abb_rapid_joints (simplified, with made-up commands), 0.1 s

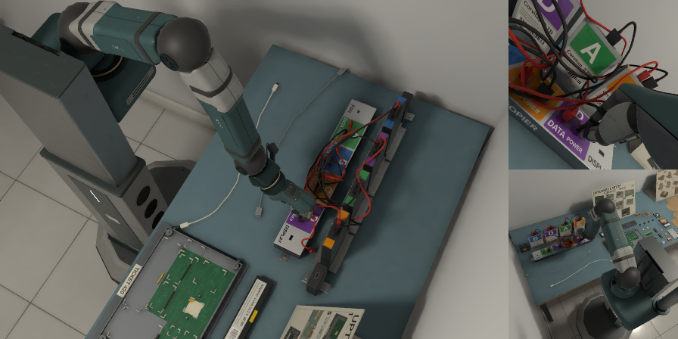R joints 94 59 109 -30 -7, 30 -554 59, -8 -10 -99, 3 -100 9, 0, tips 16 36 126, 16 53 126, 6 45 63. Torso joints 768. Base. Camera -459 -809 1431, 36 28 -89, 49 -87 -7
MoveAbsJ [94.2,59.0,108.6,-30.3,-7.3], v10, fine, tool0;
g_MoveTo 0.0;
Set_thumb [15.7,36.2,125.8];
Set_index [16.3,53.4,126.1];
Set_middle [6.1,44.7,62.9];
Set_torso [768.2];
Set_base [0.0,0.0,0.0];

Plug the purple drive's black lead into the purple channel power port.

MoveAbsJ [94.2,59.7,107.9,-30.3,-7.3], v30, fine, tool0;
g_MoveTo 0.3;
Set_thumb [17.6,54.3,119.8];
Set_index [18.5,38.0,121.0];
Set_middle [6.1,44.8,62.9];
